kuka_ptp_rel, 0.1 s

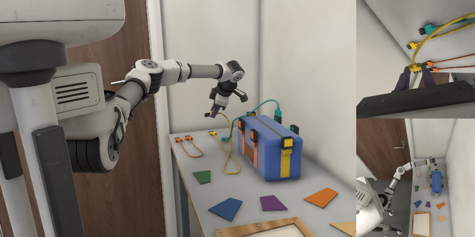R joints -38 106 111 56 101 85 31, 916 271 127, 11 57 -81, -71 -53 -47, 29. Torso joints 518. Base. Camera 1 -567 467, 62 73 -28, 75 -66 -6

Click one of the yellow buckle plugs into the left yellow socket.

PTP_REL {A1 -0.31, A2 1.10, A3 -0.83, A4 2.69, A5 0.96, A6 0.13, A7 -11.92}
GRIP(0.0)
